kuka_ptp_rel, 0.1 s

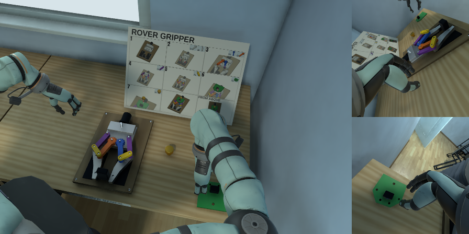R joints 78 63 -78 96 137 -121 -101, 464 -286 81, 29 -6 -96, -93 -24 -26, 32, tips 13 17 104, 18 62 105, 3 61 105. L joints 18 49 -6 134 96 -101 28, 379 206 107, 0 -1 -100, -63 78 0, 24, tips 12 -21 104, 18 -58 105, 3 -57 105. Torso joints 244. Base. Camera 132 -392 785, 52 35 -78, 60 -80 4

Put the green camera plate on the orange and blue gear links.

R: PTP_REL {A1 -0.61, A2 0.31, A3 0.34, A4 1.14, A5 -2.17, A6 -0.90, A7 -2.20}
R: GRIP(32.0)
L: PTP_REL {A1 -0.13, A2 0.26, A3 0.31, A4 -0.01, A5 0.31, A6 0.09, A7 -0.17}
L: GRIP(24.0)
